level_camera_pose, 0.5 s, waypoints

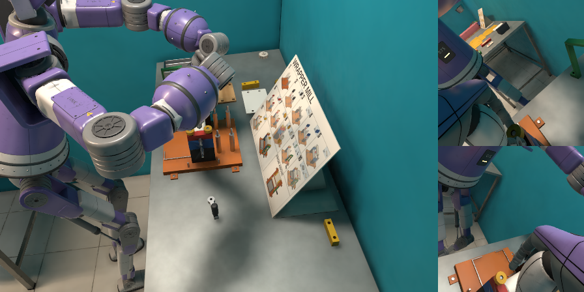R -120 645 745, 0 100 0, -65 0 76, 26, tips 15 19 124, 15 75 125, 7 43 74, -10 40 66. L -155 722 951, 0 100 -1, 100 0 -5, 8, tips 20 -32 124, 15 -64 126, 6 -45 63, -10 -43 55. Base. Camera 878, -5 71 70, 100 7 0
R470661436500600500435500576026t500500500i500500500m500500500r500500500 L461681488500600499600500495008t500500500i500500500m500500500r500500500 B500500500

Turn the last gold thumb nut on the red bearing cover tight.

Ri500499500r500501499 L461681488501600499599499487000t494483494i504522492r500501501
